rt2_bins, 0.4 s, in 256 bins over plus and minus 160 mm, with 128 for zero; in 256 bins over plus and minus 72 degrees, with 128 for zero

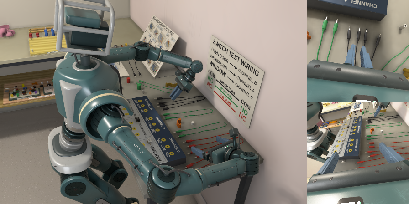R 404 -327 991, -16 92 -36, 98 17 0, 110. L 493 174 876, -58 4 -82, 7 100 0, 16. Base. Camera -98 -1016 1750, 31 76 -57, 93 -35 3

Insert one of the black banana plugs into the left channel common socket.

0 128 128 128 128 128 128 0 116 142 128 128 134 131 193 128 128 128
